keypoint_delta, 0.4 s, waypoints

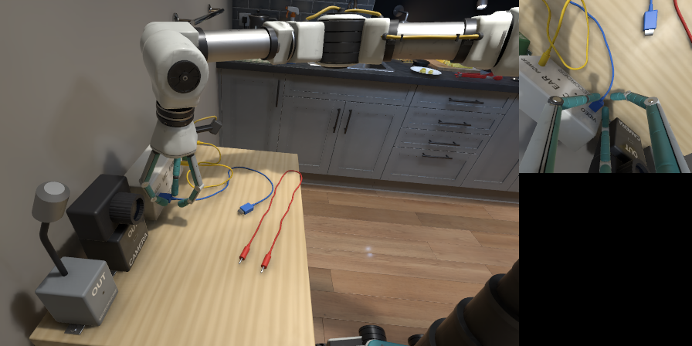R -162 392 442, -16 98 11, 12 13 -98, 23, tips 0 -18 199, 15 9 200, -16 9 199. Camera 445, 4 58 82, 100 -6 0

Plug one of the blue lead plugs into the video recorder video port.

R505499498500499505501500496t500498501i500500500m500500500
